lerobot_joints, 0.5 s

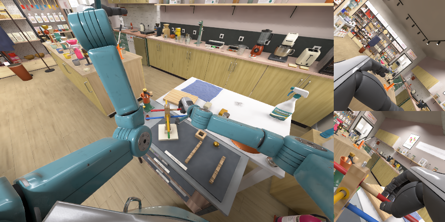R joints 61 23 -79 94 2 -55 80, 578 -13 237, 44 22 -87, 87 15 47, 6, tips 15 36 124, 24 57 125, 7 57 125. L joints 56 -20 5 116 -43 -71 86, 569 267 656, 99 -15 5, -15 -99 0, 96, tips 15 12 123, 21 -106 124, 4 -106 125. Torso joints 510. Base. Camera 102 10 672, 72 9 -69, 13 -99 0
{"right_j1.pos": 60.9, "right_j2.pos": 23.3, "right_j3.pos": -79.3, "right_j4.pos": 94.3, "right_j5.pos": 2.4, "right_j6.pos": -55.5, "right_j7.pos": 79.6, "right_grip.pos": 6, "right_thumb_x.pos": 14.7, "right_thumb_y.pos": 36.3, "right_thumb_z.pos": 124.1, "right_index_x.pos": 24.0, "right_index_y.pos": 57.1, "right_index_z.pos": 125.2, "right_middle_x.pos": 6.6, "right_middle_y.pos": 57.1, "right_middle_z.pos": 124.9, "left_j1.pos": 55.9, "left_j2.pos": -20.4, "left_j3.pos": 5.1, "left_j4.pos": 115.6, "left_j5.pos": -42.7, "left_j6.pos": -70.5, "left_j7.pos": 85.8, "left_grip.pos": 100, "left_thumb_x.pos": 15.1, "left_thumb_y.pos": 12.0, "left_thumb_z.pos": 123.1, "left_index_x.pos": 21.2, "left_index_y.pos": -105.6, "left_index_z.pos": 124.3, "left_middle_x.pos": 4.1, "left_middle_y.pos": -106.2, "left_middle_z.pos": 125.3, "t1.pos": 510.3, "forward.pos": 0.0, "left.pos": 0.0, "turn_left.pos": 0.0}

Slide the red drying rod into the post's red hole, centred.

{"right_j1.pos": 60.9, "right_j2.pos": 17.7, "right_j3.pos": -79.9, "right_j4.pos": 91.8, "right_j5.pos": 0.9, "right_j6.pos": -58.7, "right_j7.pos": 80.0, "right_grip.pos": 0, "right_thumb_x.pos": 18.7, "right_thumb_y.pos": 49.3, "right_thumb_z.pos": 120.1, "right_index_x.pos": 22.4, "right_index_y.pos": 51.2, "right_index_z.pos": 123.5, "right_middle_x.pos": 6.2, "right_middle_y.pos": 52.0, "right_middle_z.pos": 122.4, "left_j1.pos": 55.8, "left_j2.pos": -20.4, "left_j3.pos": 5.2, "left_j4.pos": 115.7, "left_j5.pos": -42.5, "left_j6.pos": -70.5, "left_j7.pos": 85.8, "left_grip.pos": 100, "left_thumb_x.pos": 15.1, "left_thumb_y.pos": 11.9, "left_thumb_z.pos": 123.1, "left_index_x.pos": 21.2, "left_index_y.pos": -105.6, "left_index_z.pos": 124.3, "left_middle_x.pos": 4.1, "left_middle_y.pos": -106.1, "left_middle_z.pos": 125.3, "t1.pos": 510.9, "forward.pos": -0.2, "left.pos": 0.0, "turn_left.pos": 0.0}
